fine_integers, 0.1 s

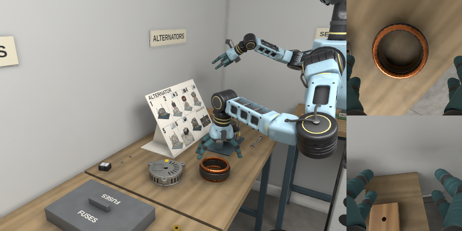R 631 -304 331, 78 -9 -61, -11 -99 0, 87, tips 19 -52 131, 19 52 131, -19 52 131, -19 -52 131. L 353 350 99, 8 -11 -99, -81 -58 0, 112, tips 19 76 125, 19 -76 125, -19 -76 125, -19 76 125. Base. Camera 37 1171 565, 50 -80 -34, -85 -53 0
63102,-30416,33050,27722,-1586,13568,8700,1874,-5160,13090,1857,5160,13138,-1857,5179,13142,-1857,-5175,13127,35251,35031,9909,27333,-14086,1860,11170,1856,7582,12493,1857,-7586,12518,-1857,-7586,12518,-1857,7586,12517,0,0,0

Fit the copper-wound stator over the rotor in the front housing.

63131,-30433,33032,27727,-1584,13574,8665,1871,-5180,13092,1857,5213,13138,-1857,5173,13139,-1857,-5245,13109,36708,34402,6537,27877,-13073,1986,11170,1856,6964,12801,1857,-6527,12943,-1857,-6526,12943,-1857,6527,12943,2,-4,0
